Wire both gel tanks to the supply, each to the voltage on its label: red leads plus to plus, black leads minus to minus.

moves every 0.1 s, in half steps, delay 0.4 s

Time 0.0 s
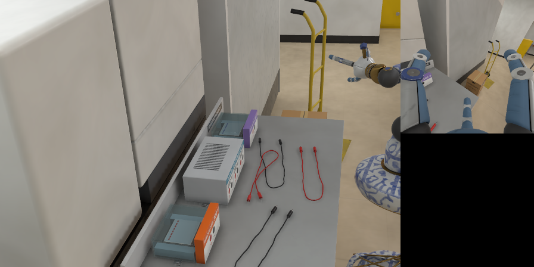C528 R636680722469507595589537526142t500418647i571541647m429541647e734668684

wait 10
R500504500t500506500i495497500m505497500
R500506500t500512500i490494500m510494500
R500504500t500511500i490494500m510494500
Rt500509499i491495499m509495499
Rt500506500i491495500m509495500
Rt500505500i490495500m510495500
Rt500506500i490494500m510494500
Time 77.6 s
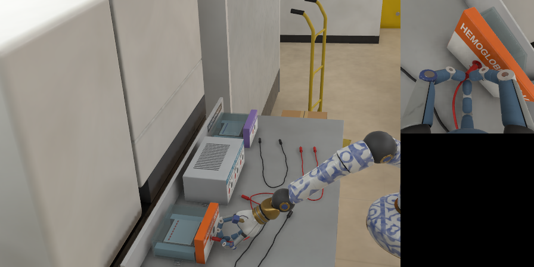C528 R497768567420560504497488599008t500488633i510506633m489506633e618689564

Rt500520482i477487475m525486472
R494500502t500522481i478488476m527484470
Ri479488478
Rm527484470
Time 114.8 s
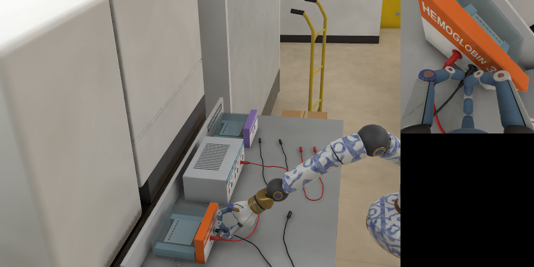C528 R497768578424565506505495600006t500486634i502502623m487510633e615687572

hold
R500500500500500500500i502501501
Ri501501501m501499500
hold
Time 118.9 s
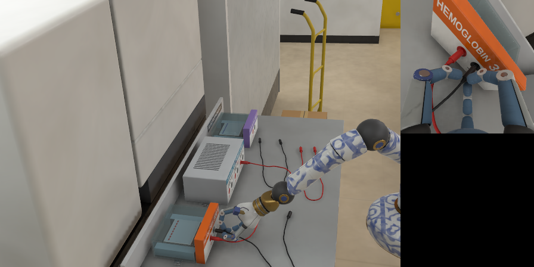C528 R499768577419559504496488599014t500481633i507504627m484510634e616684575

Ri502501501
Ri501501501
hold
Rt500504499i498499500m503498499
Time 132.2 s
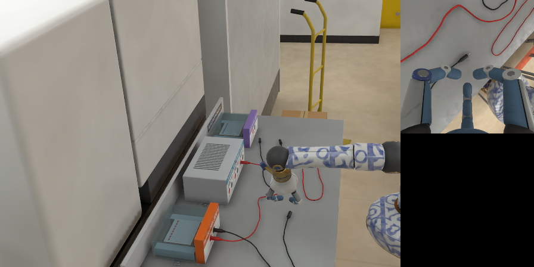C528 R556751597518588543597477506024t500479633i517510633m483510633e625692554

R505560512
R503542508
R502522504
hold
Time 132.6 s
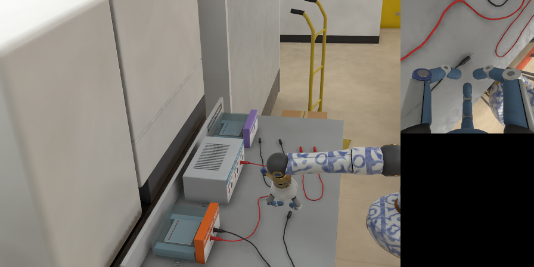C528 R557760599519588543597476506024t500479633i517510633m483510633e624695553

hold
hold
R505506510498500502500
R509514519
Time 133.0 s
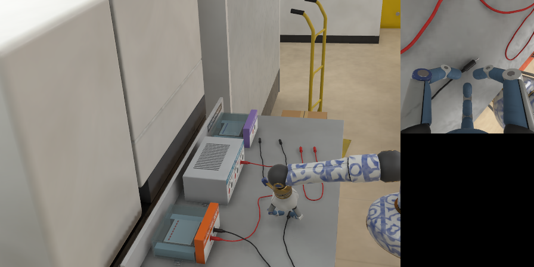C528 R558770601519588543597476506024t500479633i517510633m483510633e623698552

R509520521500502500500
R509524519500502500500
R505524514
R505522508
R502518504
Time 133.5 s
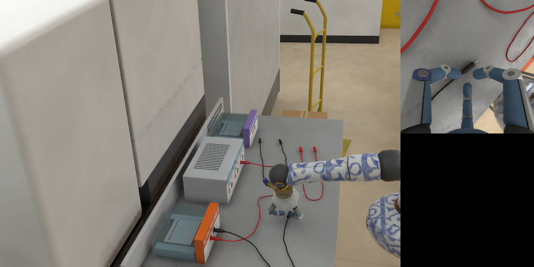C528 R559771603518589542597478507024t500479633i517510633m483510633e623697552

R500512502
R502510500
Rt500500501m499499501
hold
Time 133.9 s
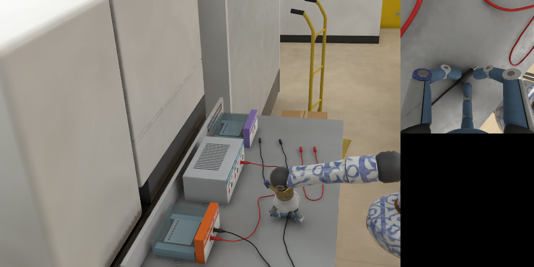C528 R560777606518589542597477506024t500479633i517510633m483510633e622699552

hold
Rt500499502m498500502
Rt500498502i499500501
Rt500504501i496498500m503497501
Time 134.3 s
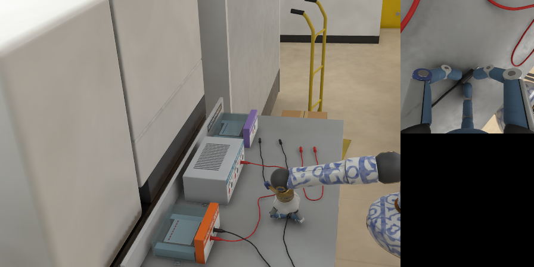C528 R560777606518589542597478506023t500481632i518510632m484510632e622699551

hold
Rm503497501
R500508500t500498500m503497500
hold
Ri498499501m500499500
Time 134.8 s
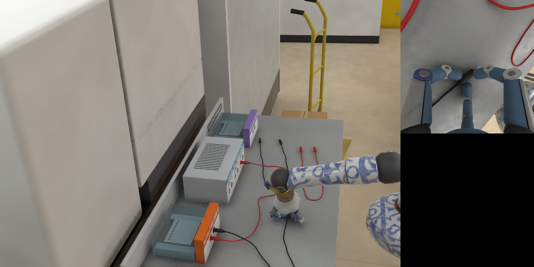C528 R560777606518589542597478506022t500482632i518510632m485510632e622699551

Rt500503499i496499499m503498498
Rt500506497i492497496m507496495
R500508500t500508496i489495494m510494492
R500508500
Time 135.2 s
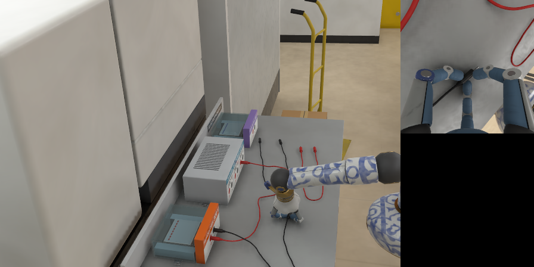C528 R560777606518589542597478506017t500483632i518510632m488507633e622699551

Rt500507497i495497499m509493493
Ri500499503m509491493
Rt500507497i502501505
hold
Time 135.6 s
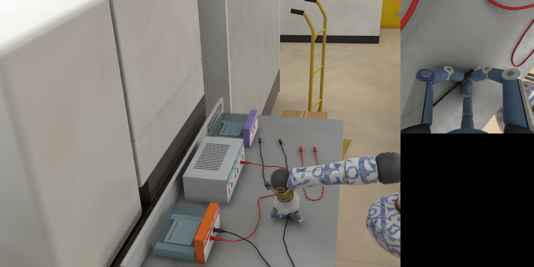C528 R560778606518589542597478506012t500485631i513508628m490507632e622699551

Rt500507496m508489492
R502500502
R502490502
R500474502t500508494m507488490
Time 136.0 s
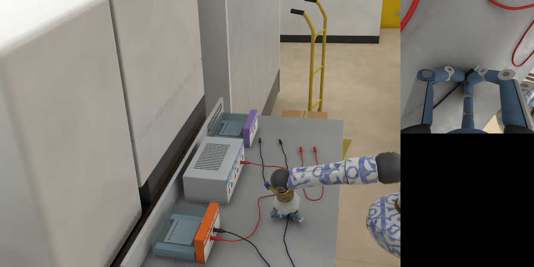C528 R560778606518589542597478506008t500486631i509505626m491508632e622699551

R500458500t500507495i502502504m506489492
R500454500i503503504m504490493
R500458500t500506496i503503503
R500472500
